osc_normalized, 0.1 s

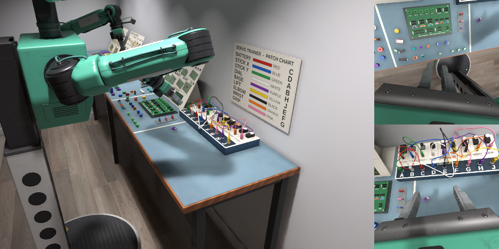R 519 -34 197, 66 7 -75, 10 -100 0, 70. L 410 396 344, 13 -21 -97, -33 -93 16, 19. Base. Camera 27 -1152 669, 40 80 -44, 90 -44 0

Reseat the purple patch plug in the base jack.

done
